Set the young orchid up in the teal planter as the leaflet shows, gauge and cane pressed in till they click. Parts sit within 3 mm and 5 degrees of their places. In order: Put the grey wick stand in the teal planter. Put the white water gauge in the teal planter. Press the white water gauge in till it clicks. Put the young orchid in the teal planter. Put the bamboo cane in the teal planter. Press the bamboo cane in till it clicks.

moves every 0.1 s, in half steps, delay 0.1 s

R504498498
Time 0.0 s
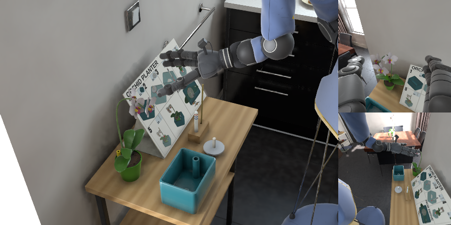C540 R493697528404529503504502600152t500408677i515590678m485590678e576576572

B498502498
B494509492
B488518484
B482526476
B478534470
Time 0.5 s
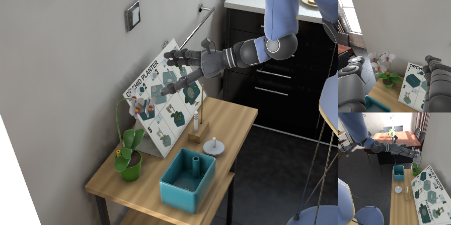C540 R497698530404529507508502600152t500408677i515590678m485590678e580576571

B473541464
B469547458
B467551454
R500498500 B465555451
B465556451
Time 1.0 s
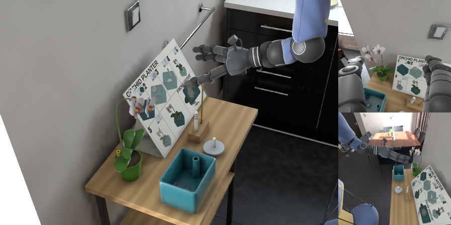C540 R518697537407529521523502597152t500408677i515590678m485590678e605576565

B465556451
B466553453
B467551455
B470545460
B474540465
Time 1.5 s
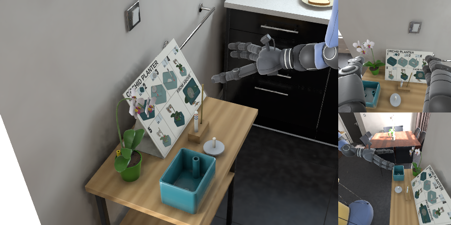C540 R544697541412529538540502592152t500408677i515590678m485590678e634576554

B479533472
B484524479
B489515486
B495507494
hold
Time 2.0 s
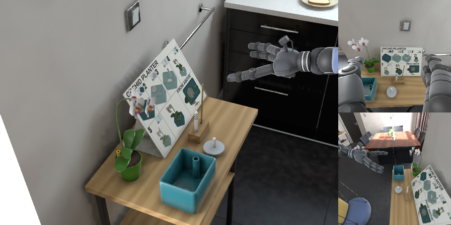C540 R556697541415529545548502588152t500408677i515590678m485590678e649576545

hold
hold
hold
hold
hold
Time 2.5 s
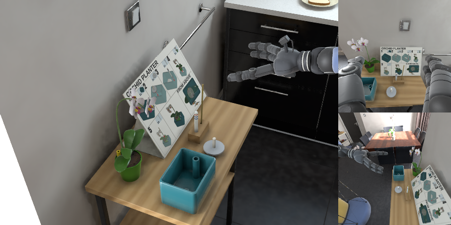C540 R556697541415529545548502588152t500408677i515590678m485590678e650576544

hold
R486514503496498495500t500503500i500497500m500497500
R473534509492498490500t500512500i500489500m500489500
R470550514490498486500i500489500m500489500
R473556509488496485500t500510499i500490499m500490499
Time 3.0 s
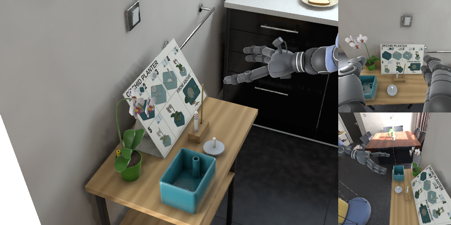C540 R552703543417535543547503588143t500416677i515582679m485582679e647578551

R478558505486494484500t500507499i500490499m500490499
R481558504485494483500t500506500i500489500m500489500e468564631
R481560507485496483500t500506500i500488500m500488500e468574634
R482564510486496481500t500507500i500488500m500488500e472582629
R483562504486494481500t500507500i500488500m500488500e475590627
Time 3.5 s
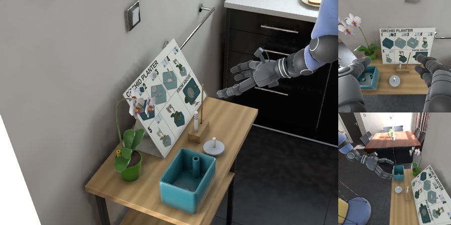C540 R545721545423553535545507589115t500428677i515565678m485565678e639592578

R485562505483494482500t500508500i500488500m500488500e480600627
R485564505483496482500t500508500i500488500m500488500e482604620
R487564506484496480500t500509500i500488500m500488500
R488562504484494480500t500509500i500488500m500488500
R487562501484494480500t500510500i500488500m500488500
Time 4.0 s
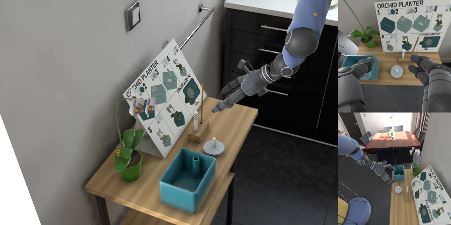C540 R540740547433570524544512589084t500441677i515547678m485547678e633616606

R489564502484496480500t500509500i500488500m500488500
R491566503482496479500t500511500i500488500m500488500e498560551
R491566503482496476500t500512500i500488500m500488500
R493562503482494476500t500512500i500494500m500494500
R497554501486496484500t500512500i500495500m500495500
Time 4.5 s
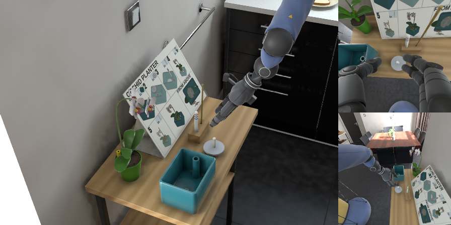C540 R537759548449585509544516589049t500457677i515529678m485529678e631631619

R500548500492498490500t500512500i500496500m500496500e492560528
R501542498i500499500m500499500e489568528
R501534498t500505499i500494499m500494499e490554520
R501518498t500503500i500499500m500499500
R502502497t500505499i500496499m500496499
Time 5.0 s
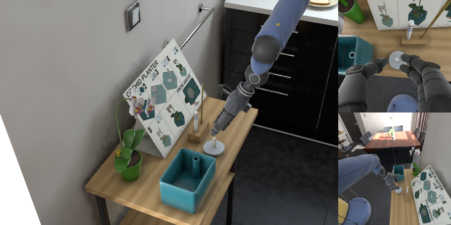C540 R537772548455589504543518588030t500471676i515523678m485523678e629646625

Rt500512497i500493498m500493498
Rt500501500i500499500m500499500
Rt500498501i500504501m500504501
hold
R502496497i500503501m500503501
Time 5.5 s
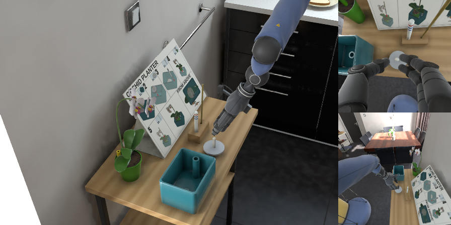C540 R537772548454589504543518588024t500475676i515522678m485522678e629646625

R503494495
hold
hold
hold
R498522499
R494544501
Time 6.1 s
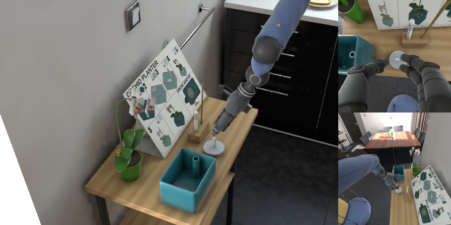C540 R537772548454589504543518588027t500475676i515524678m485524678e629646625

R494552501
R497542501
R502536497e490526501
R504526498e493520500
R504514498e498514506
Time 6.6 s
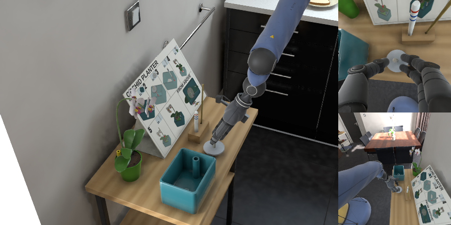C540 R536784549455589504543518588027t500475676i515524678m485524678e625654625

hold
hold
hold
Rt500505501i500490497m500495500
hold
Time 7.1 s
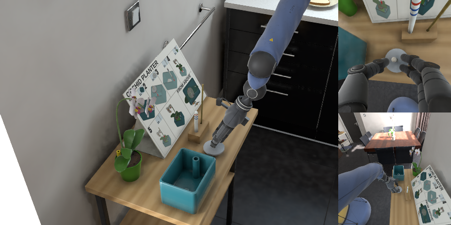C540 R536786549454589504543518588027t500475676i515524678m485524678e624655625

Rt500506501i500490497
Rt500508500i500491497m500498500
Rt500506499i500491497
Rt500505499i500492497
Rt500507498i500491496
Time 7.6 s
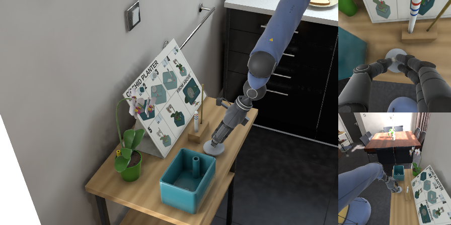C540 R536786549454589504543518588010t500483678i515511675m485519678e624655625

Rt500509497
Rt500511496
Rt500512495
Rt500513495
Rt500513494
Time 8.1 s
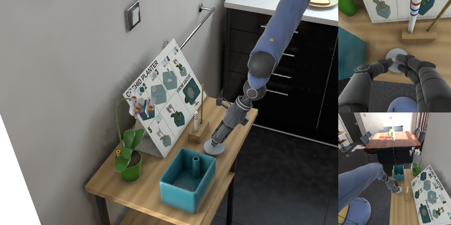C540 R536786549454589504543518588007t500486677i515512675m485519678e624655625

R499494497
R500472496
R500446493500498500500
R493422481500494500500
R485408469500490500500e510452485
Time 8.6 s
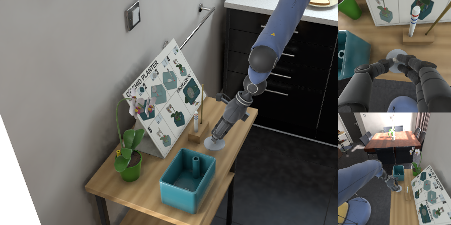C540 R536778548454589503542518589006t500488676i515514675m485519678e626652625

R477408454500490500500e501450472
R472412444500490500500e493456467
R471418438501490498500
R467422433500488500500
R464432427500488500500
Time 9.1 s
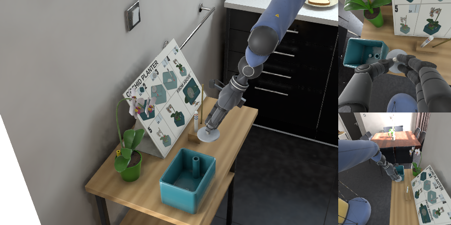C540 R528755533455589499533518593006t500488676i515514675m485519678e625638617

R462440423500488500500e474476445
R457450415500486500500e470480440
R456462412500486500500e464492438
R454484409499486502500e457506437
R458510411499484502500
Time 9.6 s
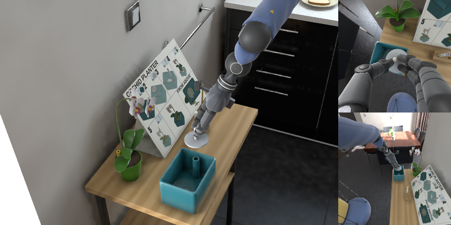C540 R516742511456589493521518596006t500488676i515514675m485519678e618631601

R466540431501484503500
R477560454501488503500
R491558477499492502500
R502542494
R504520500
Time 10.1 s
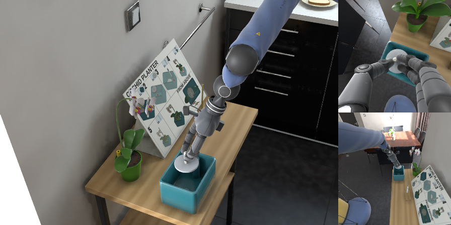C540 R509754498457589489511518598006t500488676i515514675m485519678e607639589

hold
hold
hold
R499522494499500502500
R497548493495500504500
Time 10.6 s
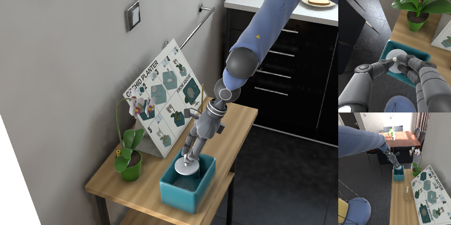C540 R509756498456589488510518598006t500488676i515514675m485519678e607641590

R498566496e484546506
R499570497
R502566494499500502500
R502560497
R503544499
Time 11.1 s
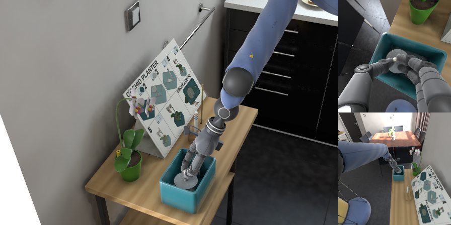C540 R508775497455588486510521597006t500488676i515514675m485519678e602652590

R503530499
R503524499
R502522497
R502512497
hold
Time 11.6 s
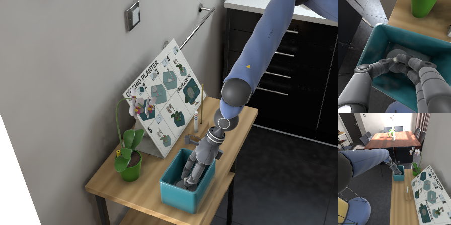C540 R508784497454588486510521597006t500488676i515513675m485519678e600659590

hold
R501500498t500499500i500494498
Rt500500499i500499500
Rt500499500i500502500m500502500
R501498498t500499500i500504500m500503500
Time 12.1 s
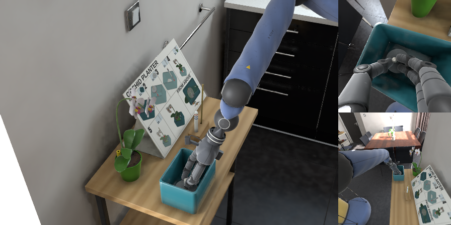C540 R509784497454588486510521597008t500485676i515513675m485519678e600659590

Rt500498500i500504500m500504500
Rm500504500
Ri500501500m500504500
Ri500498500m500504500
Ri500496500
hold
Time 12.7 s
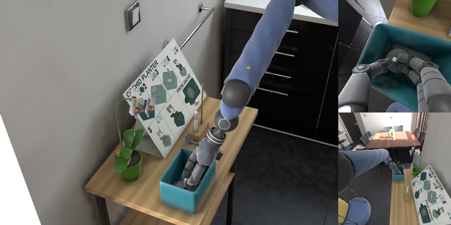C540 R509784497454588486510521597014t500483676i515517675m485522678e600659590

Rm500504501
hold
hold
R500466500t500492500i500506501m500507500
R500434500i500509502e512464503
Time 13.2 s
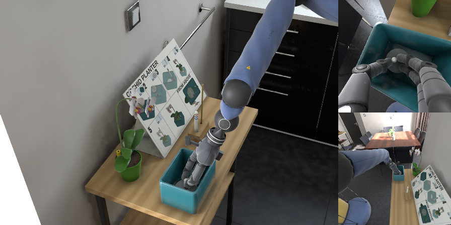C540 R509784497454588486511521597014t500483676i515514675m485524679e600659590

R501414498t500493500i500508502e518448502
R504410498502500501500i500505502m500497500
R505406503508504503500m500495499
R512410515514508504500m500495500
R530426543525514509500
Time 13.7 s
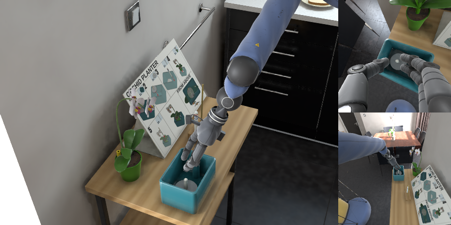C540 R509760498452587490512518598028t500475676i515524678m485526678e605644590

R551446576537520512500e522422459
R558470594539522513500e518434457
R558486602539522513500e512452460
R556500610539522513500e501468458
R548508610537522512500e492482454
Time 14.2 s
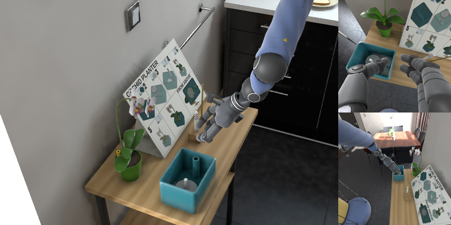C540 R523750523443578526529490595027t500475676i515524678m485524678e612626583

R541520610537522512500e481498445
R532526609539522513500e471510431
R512536596536520511500e465510403
R490542582530516510500e459524409
R477534559518510505500e466538457
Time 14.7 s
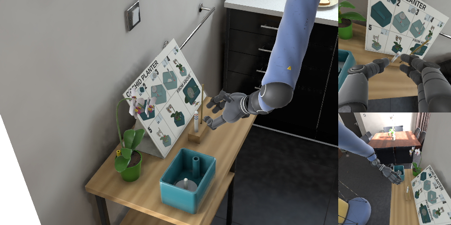C540 R529757553443559557547466581027t500475676i515524678m485524678e608623567

R477528540
R488516518
R498502503502500501500
hold
hold
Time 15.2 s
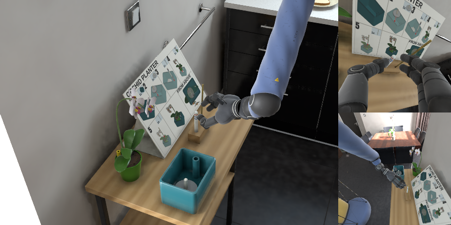C540 R525762560444555562550463578027t500475676i515524678m485524678e604628563

R489508510
R476520523
R477522525
R480518520
R485512516
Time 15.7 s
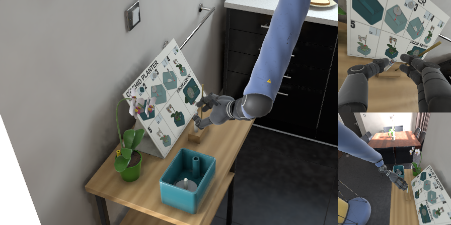C540 R520766565444555563550462578027t500475676i515524678m485524678e602632565

R489510514
R493504507
R499500502
hold
hold
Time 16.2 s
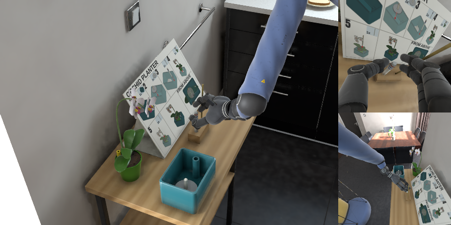C540 R518768568444555562550462578027t500475676i515524678m485524678e601635568

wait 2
Rt500509500i500495500m500486496
hold
Rm500487496
Rm500489497
Rt500504500m500489496
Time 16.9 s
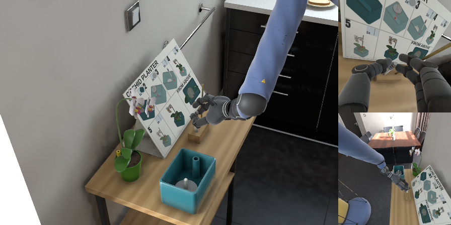C540 R518768568444555562550463578011t500482677i515519678m485512675e601635568

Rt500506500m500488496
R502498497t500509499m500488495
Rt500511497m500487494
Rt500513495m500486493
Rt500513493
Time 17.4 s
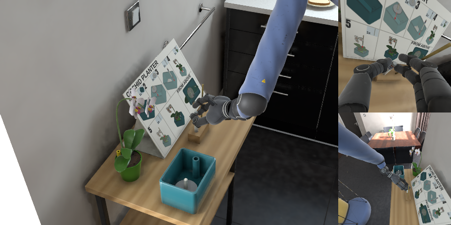C540 R518768568444555562550463578009t500482678i515519678m485509675e601635568

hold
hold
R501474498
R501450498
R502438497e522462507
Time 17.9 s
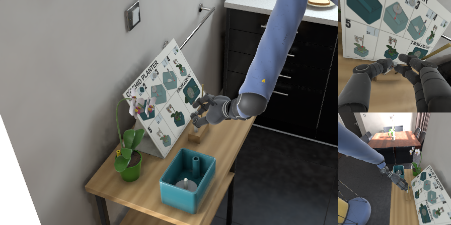C540 R518767568444555562550462578009t500483677i515519678m485509675e602634568

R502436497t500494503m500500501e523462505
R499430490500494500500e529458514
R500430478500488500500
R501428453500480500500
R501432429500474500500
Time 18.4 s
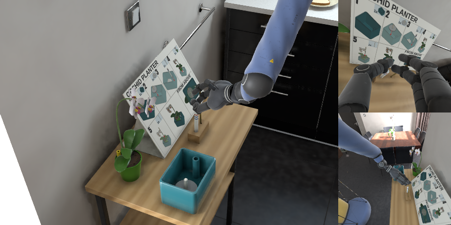C540 R518749566441555560547463580003t500485676i515519678m485502672e610621571

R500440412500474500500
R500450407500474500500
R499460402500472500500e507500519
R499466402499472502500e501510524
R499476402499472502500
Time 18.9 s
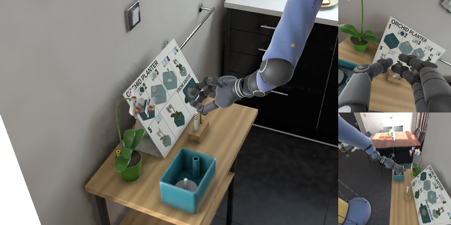C540 R517734542428555543525462589003t500485677i515519678m485502672e617611571

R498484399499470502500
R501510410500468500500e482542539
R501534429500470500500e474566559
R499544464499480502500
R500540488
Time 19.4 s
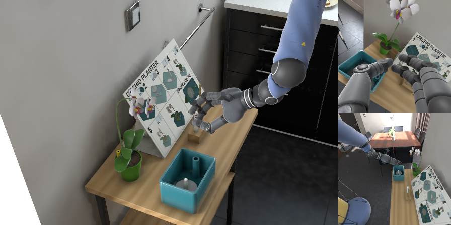C540 R517735517419555523500462592003t500484677i515519678m485502672e614618576

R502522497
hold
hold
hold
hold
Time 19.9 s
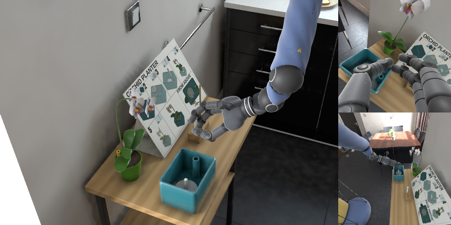C540 R516740516418554519497462593003t500484677i515519678m485502672e612622577

hold
R511504512499512497500t500491500i500505500m500522506
R522510533499526497500t500490500
R533520557499536497500
R541528576499540497500e485504464
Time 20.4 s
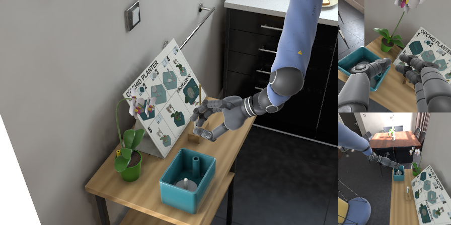C540 R519742520421555526505463593019t500478677i515522678m485517677e611622574

R543532585501538498500e492486445
R540534590503538499500e489492450
R532538590503538499500m500501500e485504450
R521542590504538500500e480510449
R500542574503530502500e476530470
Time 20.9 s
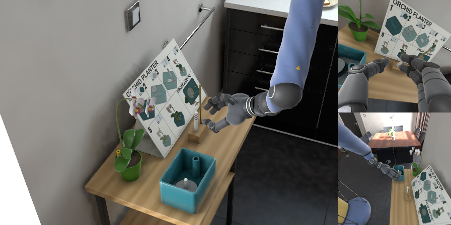C540 R529752544435556551536464586027t500475677i515524678m485523678e609620563

R483540560502522501500e474542495
R478530545503512499500
R482518529
R491510511500502500500
hold
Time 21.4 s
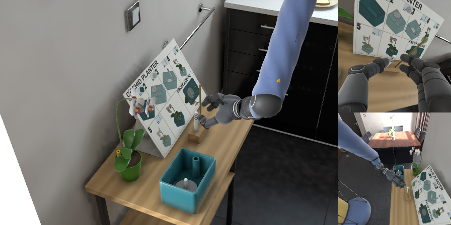C540 R525762560444554562550462578027t500475677i515524678m485524678e604627561

hold
hold
R492508509
R481518521
R478520524
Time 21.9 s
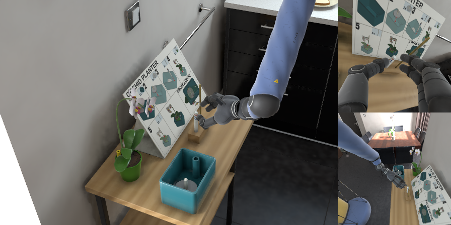C540 R524763561444554562551463578027t500475677i515524678m485524678e603629562

R481518521
R485514516
R488510511
R494504506
hold
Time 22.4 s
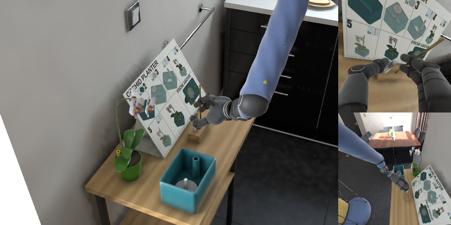C540 R518768567444555563551463578027t500475677i515524678m485524678e601634565

R503496499
hold
hold
hold
Rt500507500i500495500m500491497
hold
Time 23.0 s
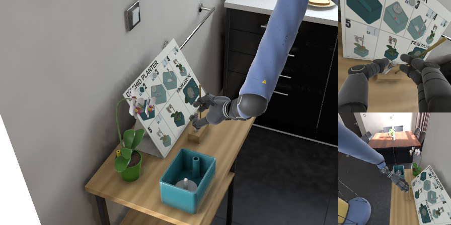C540 R518768568444555562550463578027t500475677i515524678m485524678e602634566

Rt500507500m500491498
Rt500504500m500493499
Rt500503500m500493499
Rm500493498
Rt500503499m500492497
